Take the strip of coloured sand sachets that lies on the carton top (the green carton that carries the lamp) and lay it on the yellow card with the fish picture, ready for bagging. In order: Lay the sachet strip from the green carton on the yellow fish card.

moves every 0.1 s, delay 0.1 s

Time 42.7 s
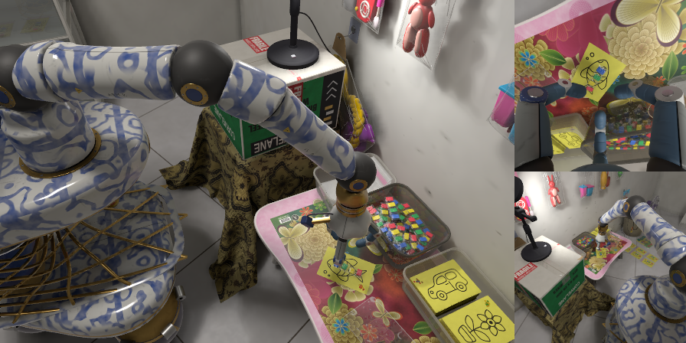C547 R548689366507600499544498590044t500470633i526515632m474515633e479574369

R496490500
hold
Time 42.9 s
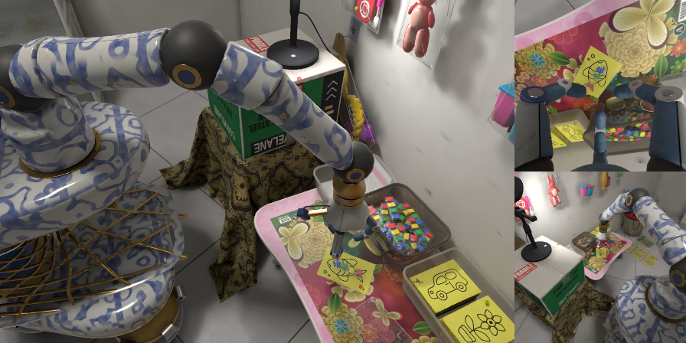C547 R546685366507600499544498590044t500470633i526515632m474515633e478571369

hold
hold
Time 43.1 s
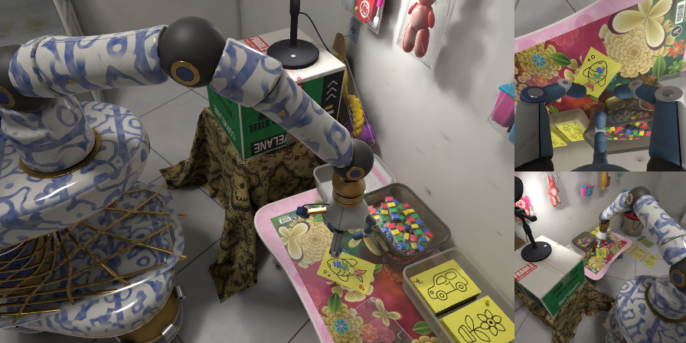C547 R546685366507600499544498590044t500470633i526515632m474515633e478571369

hold
hold
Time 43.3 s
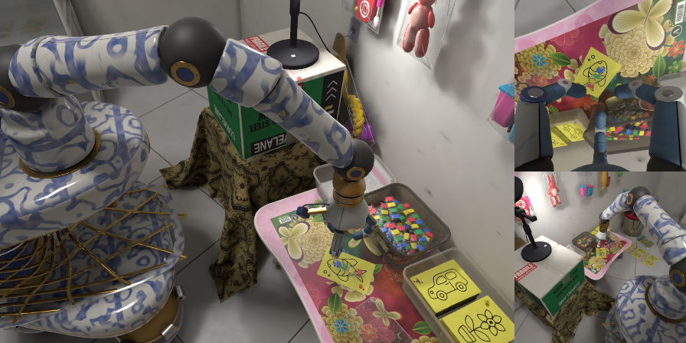C547 R546685366507600499544498590044t500470633i526515632m474515633e478572369

hold
hold
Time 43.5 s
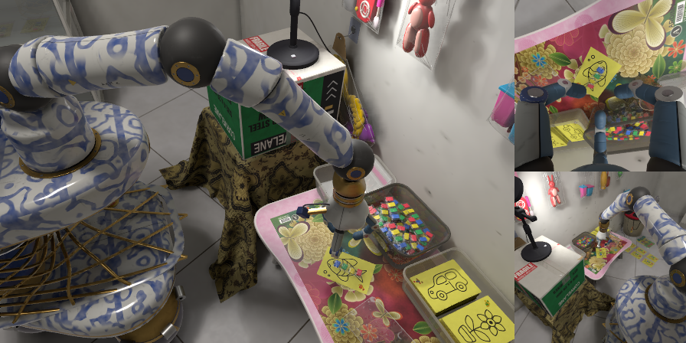C547 R546685366507600499544498590044t500470633i526515632m474515633e478572369

hold
hold
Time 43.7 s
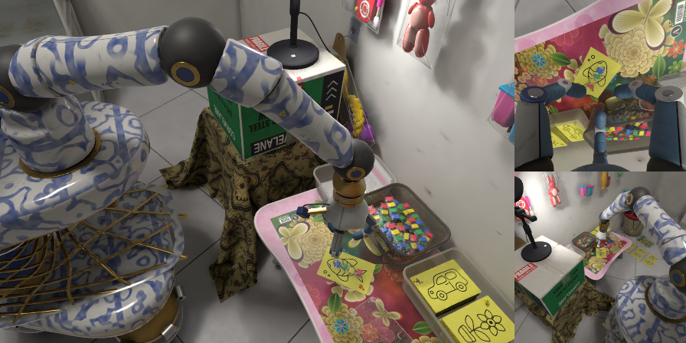C547 R546685366507600499544498590044t500470633i526515632m474515633e478572369

done
